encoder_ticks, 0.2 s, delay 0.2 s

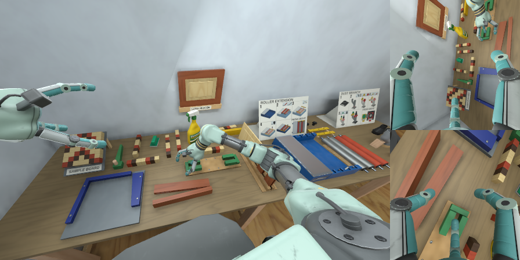R joints 47 39 -54 95 103 -88 78, 511 -135 113, 7 50 -86, 99 -17 -2, 85, tips 0 -51 147, 44 25 147, -44 25 147. L joints 87 51 -42 132 -125 102 -115, 454 138 517, 58 -53 -62, -81 -41 -42, 142, tips 0 82 147, 71 -41 147, -71 -41 147. Torso joints 504. Base. Head -21 40. Camera 106 -30 708, 71 -27 -64, -36 -93 0
2584,2489,1434,3131,3221,1049,2933,85,0,-51,147,44,25,147,-44,25,147,3040,2624,1565,3552,623,3204,743,142,0,82,147,71,-41,147,-71,-41,147,504,0,0,2048,1810,2502

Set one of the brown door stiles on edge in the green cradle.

2709,2365,1247,3152,3166,869,3270,87,0,-52,147,44,26,147,-44,26,147,3040,2625,1565,3552,623,3204,743,142,0,82,147,71,-41,147,-71,-41,147,504,0,0,2048,1810,2502
